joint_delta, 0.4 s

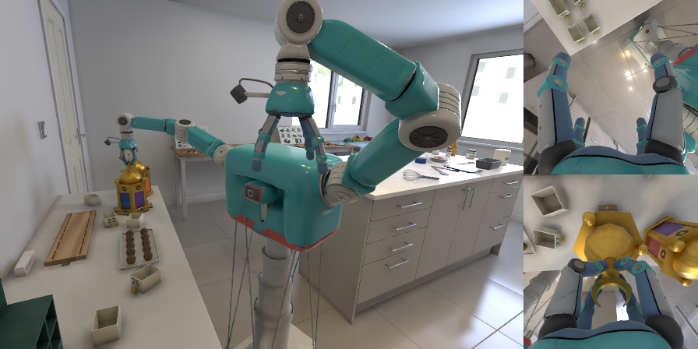R joints 43 107 -49 50 -73 94 -65, 275 -789 251, 0 -4 -100, -90 -43 1, 16, tips 0 -15 121, 14 0 122, 0 14 122, -15 0 121. L joints 137 77 -94 88 -50 114 -47, 377 320 483, 0 0 -100, 0 -100 0, 126, tips 0 73 123, 73 0 123, 0 -73 123, -73 0 123. Torso joints 416. Base. Camera 731 604 577, -69 -67 -27, -70 71 4

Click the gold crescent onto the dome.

R515493509491480523498485t500531475i457500456m502458458r540500461 L500500500499500501499500 B500500500
